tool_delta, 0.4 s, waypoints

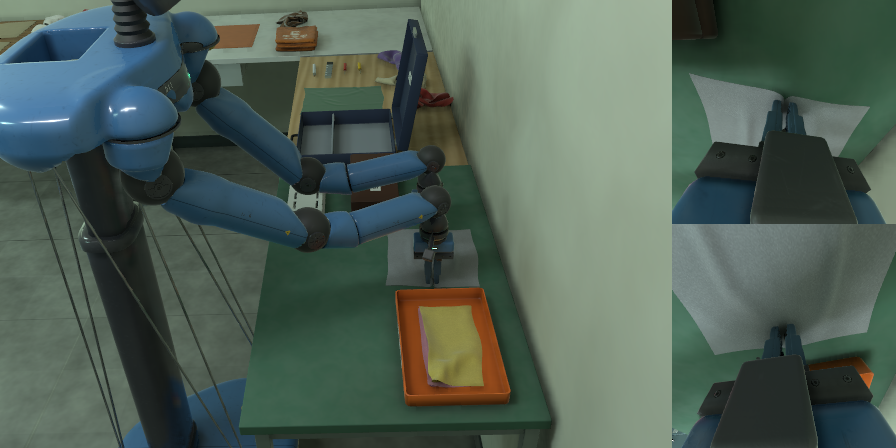R 192 1057 1308, 1 100 0, 100 -1 -7, 10. L 205 1057 1510, 0 100 0, 100 0 -7, 10. Base. Camera 1070, -3 56 83, 100 5 0

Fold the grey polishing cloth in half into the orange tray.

R500501503501500500494 L500500503500500500494
